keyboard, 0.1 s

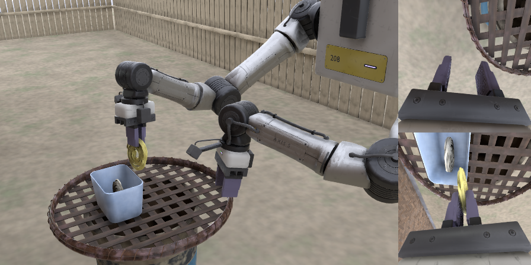R -180 433 1016, -3 99 -13, 71 11 70, 9. L 53 494 867, -17 99 -4, -21 0 98, 45. Camera 1052, -1 38 93, 100 3 0

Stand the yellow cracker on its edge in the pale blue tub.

R> a10 f1 w2 i2 e3 l1 x3
